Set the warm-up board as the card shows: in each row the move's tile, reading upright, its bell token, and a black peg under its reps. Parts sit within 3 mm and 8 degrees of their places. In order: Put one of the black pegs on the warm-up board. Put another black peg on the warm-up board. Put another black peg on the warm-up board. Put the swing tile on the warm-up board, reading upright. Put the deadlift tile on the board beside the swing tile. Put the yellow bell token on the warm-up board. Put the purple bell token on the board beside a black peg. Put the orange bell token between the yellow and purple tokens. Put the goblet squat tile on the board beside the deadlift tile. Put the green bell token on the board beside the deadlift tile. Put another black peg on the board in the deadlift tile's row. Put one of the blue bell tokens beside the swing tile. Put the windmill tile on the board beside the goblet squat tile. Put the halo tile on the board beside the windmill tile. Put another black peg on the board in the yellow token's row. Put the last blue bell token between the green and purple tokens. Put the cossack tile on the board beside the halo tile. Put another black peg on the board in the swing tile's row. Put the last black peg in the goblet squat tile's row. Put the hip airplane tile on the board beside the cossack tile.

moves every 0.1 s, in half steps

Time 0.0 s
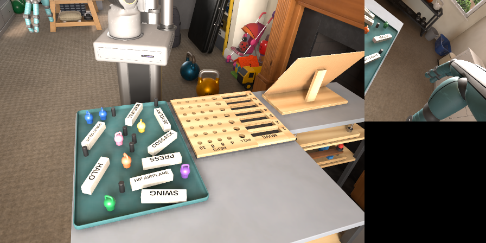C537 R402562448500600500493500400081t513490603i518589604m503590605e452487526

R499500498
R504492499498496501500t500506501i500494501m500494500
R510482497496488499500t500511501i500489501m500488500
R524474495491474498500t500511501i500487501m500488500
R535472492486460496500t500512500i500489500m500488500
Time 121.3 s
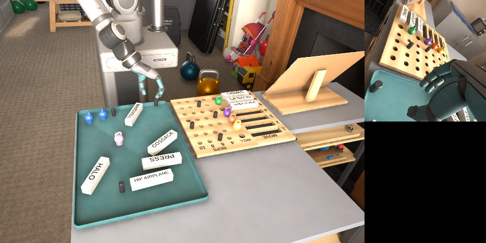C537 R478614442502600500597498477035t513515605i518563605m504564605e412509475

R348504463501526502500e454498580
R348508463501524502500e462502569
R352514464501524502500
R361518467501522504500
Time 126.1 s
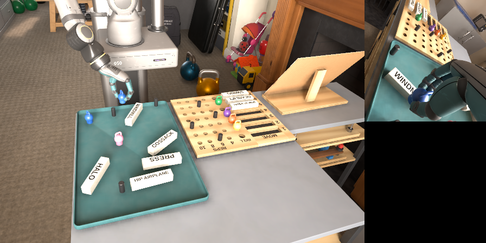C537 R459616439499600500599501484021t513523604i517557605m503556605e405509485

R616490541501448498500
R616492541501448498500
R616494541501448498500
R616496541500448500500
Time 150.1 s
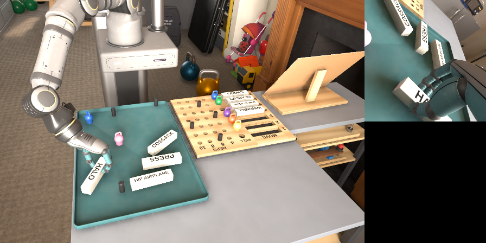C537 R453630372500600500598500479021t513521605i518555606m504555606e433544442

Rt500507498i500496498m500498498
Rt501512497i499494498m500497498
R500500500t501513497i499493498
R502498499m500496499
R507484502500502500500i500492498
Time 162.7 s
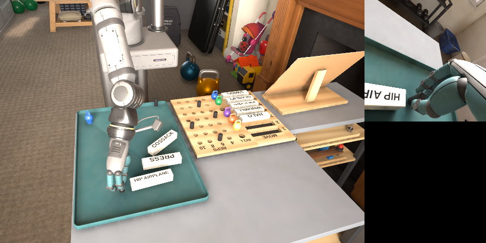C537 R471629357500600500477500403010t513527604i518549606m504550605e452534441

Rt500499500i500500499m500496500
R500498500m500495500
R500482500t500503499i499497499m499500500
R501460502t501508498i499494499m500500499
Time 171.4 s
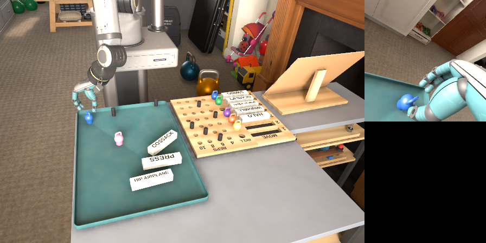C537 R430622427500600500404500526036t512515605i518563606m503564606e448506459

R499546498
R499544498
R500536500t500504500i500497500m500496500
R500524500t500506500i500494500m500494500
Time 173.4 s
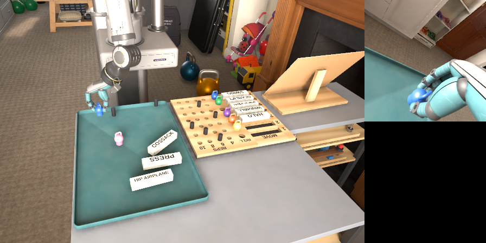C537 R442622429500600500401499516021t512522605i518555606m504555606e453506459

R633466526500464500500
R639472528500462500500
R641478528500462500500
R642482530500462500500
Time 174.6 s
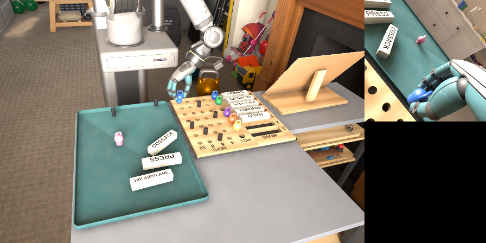C537 R508615442499600500411499455021t512522605i518555606m504555606e479508466

R642504530500460500500
R641508528501462498500
R639512526501462498500
R633516526501464498500
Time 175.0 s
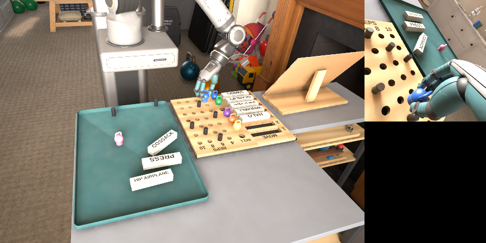C537 R530616446499600500422500437021t512522605i518555606m504555606e489516467

R614522521499468498500
R590528517499474498500
R557530510
R528528504
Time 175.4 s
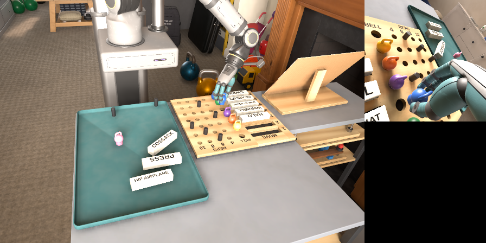C537 R544621449500600500431500428021t512522605i518555606m504555606e498525469

hold
hold
hold
hold
R498506501501500498500
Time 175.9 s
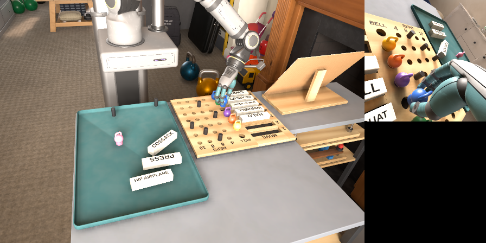C537 R545622449500600500431500427021t512522605i518555606m504555606e499527469

R500514500503500495500
R500518500
R499518498
R498514499501500498500
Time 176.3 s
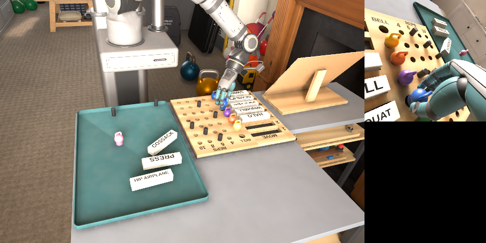C537 R545625449502600501431502427021t512522605i518555606m504555606e499528469

R498512499
R498510499
R498508499
R500508500t502509498m499496499
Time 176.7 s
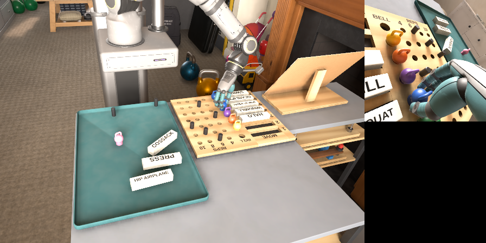C537 R545627449503600501431503427021t512522605i518555606m504555606e500529469

R500508500
hold
hold
hold
hold
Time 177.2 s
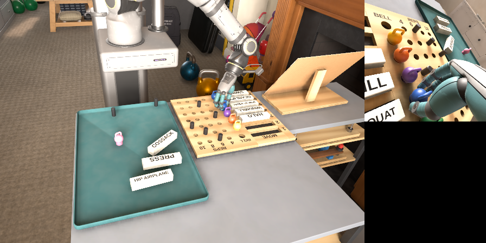C537 R545628449503600501431503427020t513522605i518555606m503554606e500530469

R498502499
R498506499t500507498i500495498m501498499
Rt500502500i500498500m500499500
R498506501t500499500i500501500m500501500
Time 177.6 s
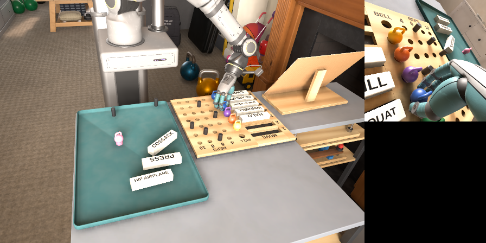C537 R545629449503600501431503427022t513521605i518556606m503554606e500530468

Rt500499500i500502500m500502500
Rt500499500i500502500m500502500
Rt500498500i500503500m500503500
Rt500495500i500506500m500507500
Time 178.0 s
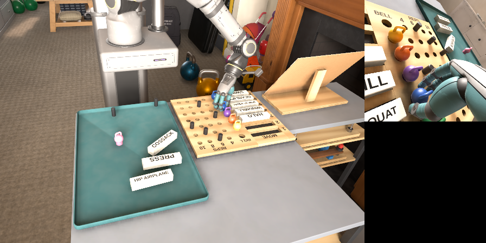C537 R545629449503600501431503427026t513519605i518559606m503557606e500531469

Rt500496500
Rt500498500i499503500
hold
R499496498
R499480498
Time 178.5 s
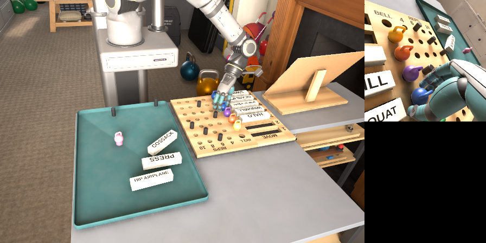C537 R545629449503600501431503427034t513516605i517563606m503563606e500531469

R497460497
R491432492500506500500
R480412483500514500500
R454410457500536500500
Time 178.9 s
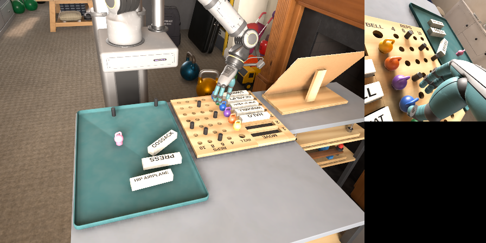C537 R544619448503600501429503430034t513516605i517563606m503563606e497525468

R427422434501558502500
R404444413501576502500
R395462403501584502500
R392476400501588502500
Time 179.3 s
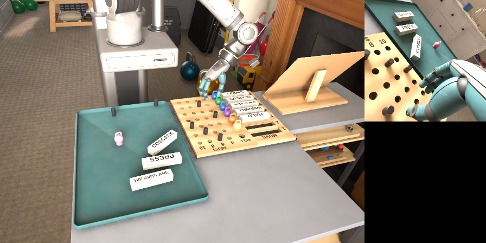C537 R530610435503600500407503462034t513516605i517563606m503563606e489520464

R389486399501588502500
R389496399501588504500
R389502399501588504500
R390510401501588502500
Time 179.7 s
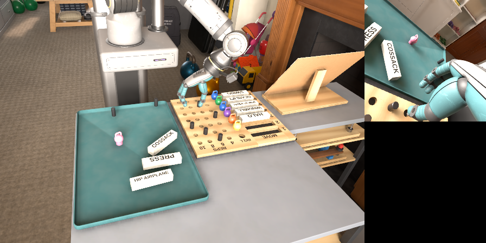C537 R513609419501600500400501509034t513516605i517563606m503563606e482522456

R390520401501588502500
R399530409501582502500
R410540418501572502500
R430548437501554502500
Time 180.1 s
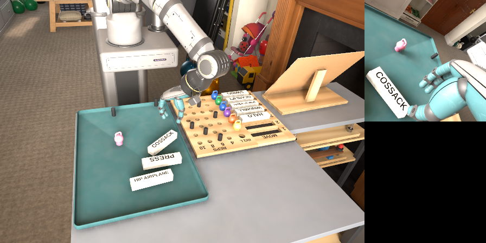C537 R498614405500600500414500551034t513516605i517563606m503563606e476532448

R452552456500536500500
R472540477500520500500
hold
hold
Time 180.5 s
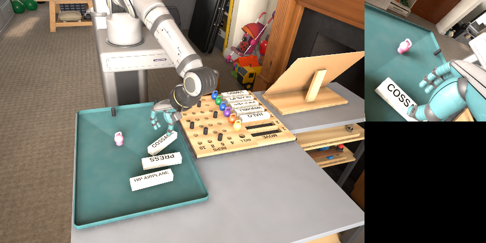C537 R493620401500600500421500561034t513516605i517563606m503563606e474540445

hold
hold
R500510500
R499522498498500501500
R499538498
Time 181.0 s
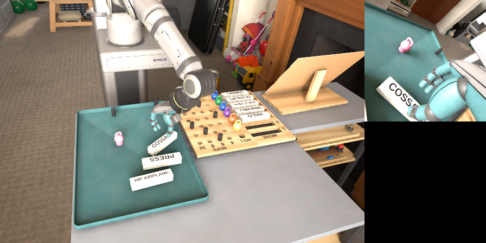C537 R493622401500600500421500561034t513516605i517563606m503563606e474541444

R499546498
R500544500
R498536501t500505500i500496500m501496500
R498524501t500507500i500493500m501494500
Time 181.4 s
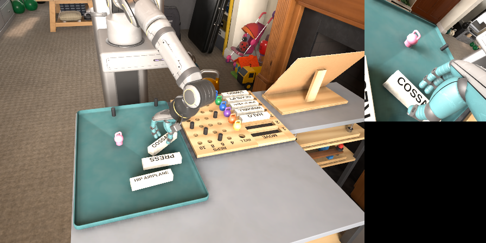C537 R493629401500600500421500561030t513518605i517561606m503561606e475546444

Rt500507500m500494500
R500506500t500506499i500493499m500494499
Rt500503499i500493499m500494499
Ri500497499m500498499
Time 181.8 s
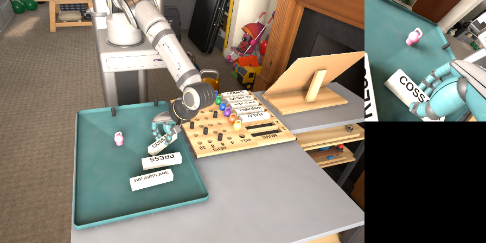C537 R493630401500600499421500561021t513521605i517555606m503555606e475548444

Rt500508498i500496499m500498499
Rt501514497i500494498m500498499
Rt501514496i500493498m500497499
Ri500492498m500496499
hold
R500490500
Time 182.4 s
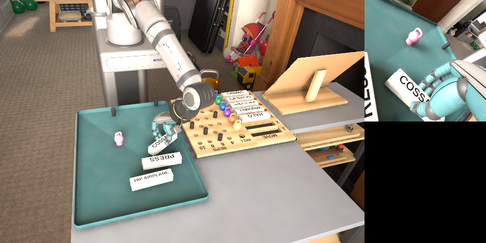C537 R493630401500600499421500561019t513523604i518555605m503555605e475548444

R505472503500496500500
R519452507500482500500
R539434514500464500500
R562430520500444500500
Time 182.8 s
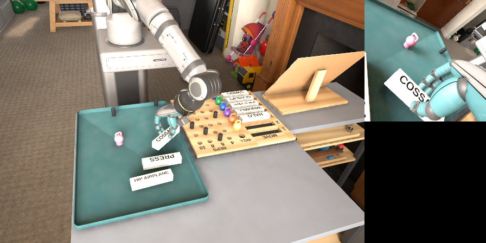C537 R497623402500600499415500552019t513523604i518555606m503556606e476543445

R581434527500428500500
R592444531500418500500
R599454534500412500500
R602464535501410502500
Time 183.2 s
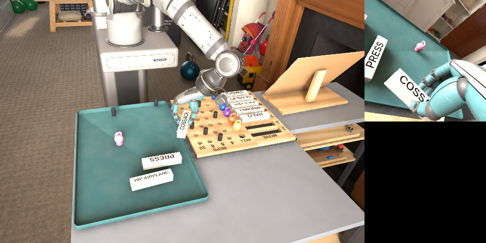C537 R511614407500600499401500511019t513523604i518555606m503556606e482534450

R604472534500408500500
R602478535500408500500
R602482535500408500500
R602486535500408500500
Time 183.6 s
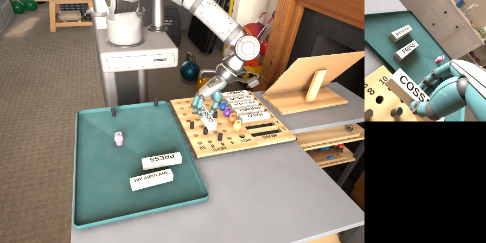C537 R527611412500600499407500463019t513523604i518555606m503556606e488529456

R604490534500408500500
R603494533500408500500
R604496534500408500500
R602500535500408500500
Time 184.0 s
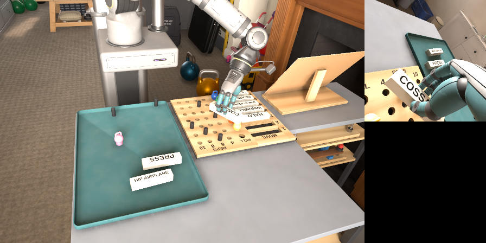C537 R544610417499600500436499423019t513523604i518555606m503556606e492527461

R602504535500408500500
R602508535502408499500
R601512533501408498500
R601518533501410498500
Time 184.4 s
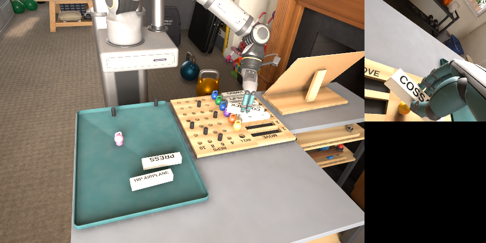C537 R560612423499600500481500402019t513523604i518555606m503556606e494527464

R596526530499414498500
R585534527499424498500
R567546522499438498500
R546548516499456498500
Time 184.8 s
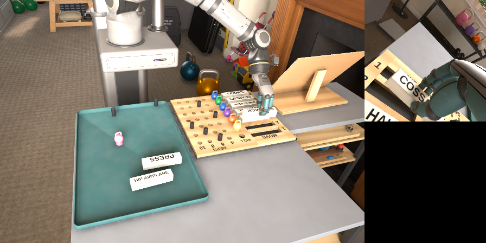C537 R573617427500600500521500402019t513523604i518555606m503556606e497531464

R525542507
R511530503500488500500
hold
hold
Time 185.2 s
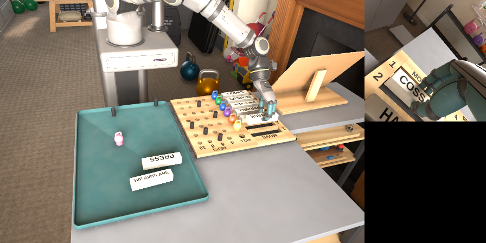C537 R575622428500600500529500404019t513523604i518555606m503556606e498535464

hold
hold
R498506499498502499500
R498512499497502497500
R498516499
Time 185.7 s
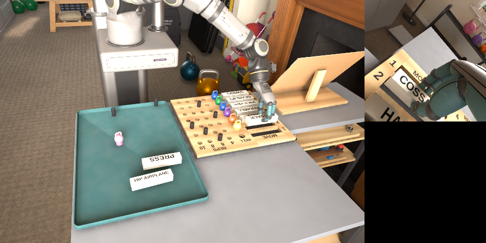C537 R575624428500600499529499404019t513523604i518555606m503556606e499536464

R498516499498500499500
R498514499
R498512501
R498510501t501512497i499491497m501495498
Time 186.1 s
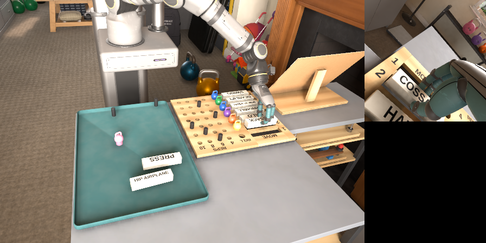C537 R575626428501600498529498404019t513523604i518555606m503556606e499537464

R498508501
R498508499
R499506498
R499504498
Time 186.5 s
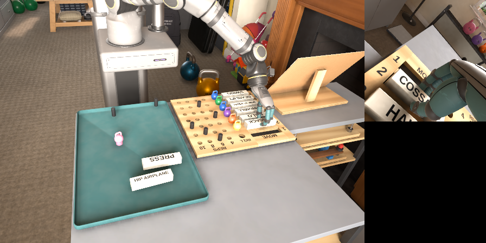C537 R575627428500600498529498404019t513523604i517555605m504555605e500538464

hold
hold
hold
Rt501506499i500496499m500498499
R498500501t500501500i500499500m500499500
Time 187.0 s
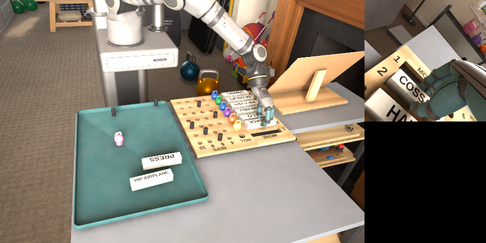C537 R575628428501600498529498404020t513522605i517555605m504555605e500538464

Rt500499500i500501500m500501500
Rt500499500i500502500m500502500
Rt500498500i500502500m500503500
Rt500498500i500503500m500503500
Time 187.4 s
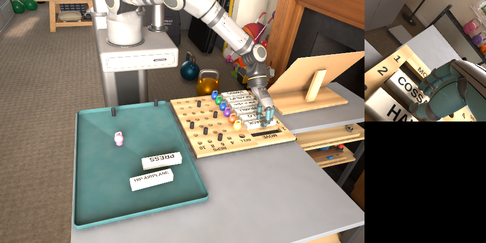C537 R575628428501600498529498404025t513520605i518557605m504558605e500538464

Rt500497500i500503500m500503500
Ri500503500
Rt500499500
hold
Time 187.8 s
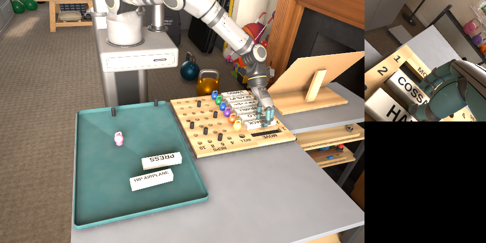C537 R575628428501600498529498404029t513518605i518560605m504560605e500538464

hold
hold
R494482500500498500500
R486466502500496500500t500503500i500497500m499498500
R466446504500488500500t500505499i500497499
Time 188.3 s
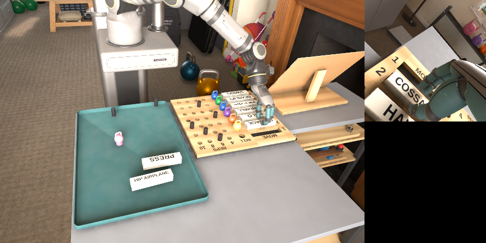C537 R574625428501600498530498405027t513520605i518559605m504559605e499536464

R442438507500478500500t500510498i500494499m500497499
R412440511500468500500t500501500i500499500m500499500
R387446514502460499500
R373458516502454501500t500496501
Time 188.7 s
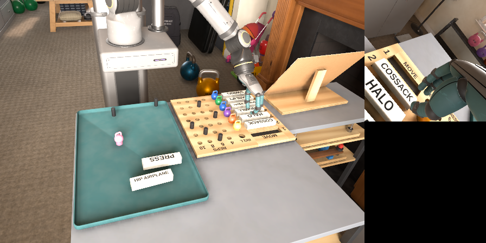C537 R562616430502600497545497411022t513523604i518557605m503558605e489521462

R366470518502452501500
R364480519503452503500
R362488521503452503500
R362496521503450503500
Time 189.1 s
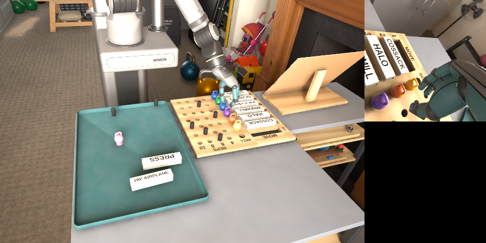C537 R541612432501600498567498426024t513521605i518557605m503558605e474507464

R362504521503450503500
R369512521503452503500
R378518519502456501500
R403526516502464501500
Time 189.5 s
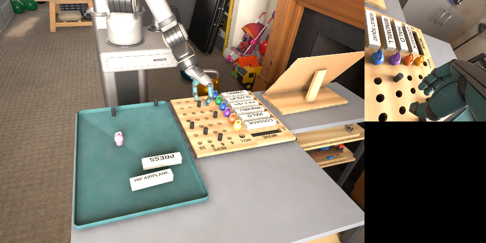C537 R521614436500600500583500445024t513521605i518557605m503558605e456504462

R428530510500474500500
R458524506500484500500
hold
hold
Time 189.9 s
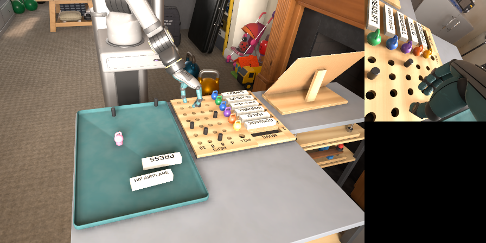C537 R514618437500600500588499453024t513521605i518557605m503558605e446507458

hold
hold
hold
B499496504
B496490511
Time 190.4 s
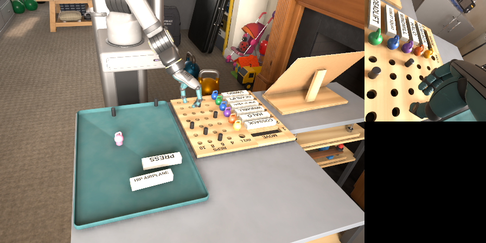C537 R514618437500600500588500453024t513521605i518557605m503558605e445507458

B493482520
B489475528
B487468536
B485461543
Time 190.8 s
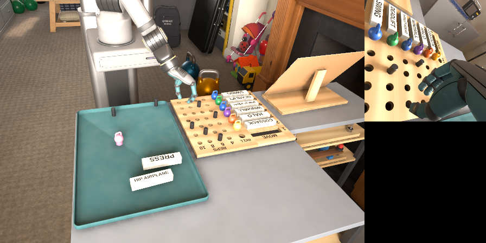C537 R509618444500600500592500461024t513521605i518557605m503558605e440507459

B483454550
B481448556
B479443562
B478439567
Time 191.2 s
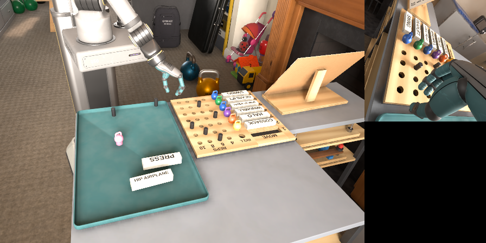C537 R497618456500600500597500476024t513521605i518557605m503558605e427507459

B476435571
B476432575
B475430577
B475428578
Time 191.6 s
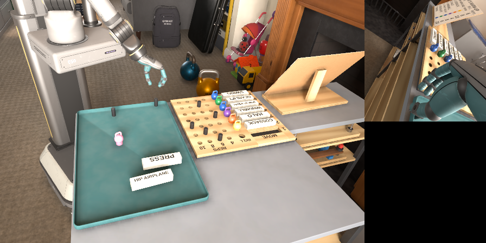C537 R480618469500600500600500498024t513521605i518557605m503558605e411507457

B475428579
B475428579
B475429578
B475431575
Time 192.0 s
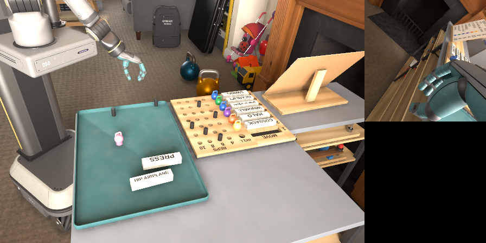C537 R459618478500600500598500520024t513521605i518557605m503558605e395507451

B477434572
B478438568
B479442564
B480447558
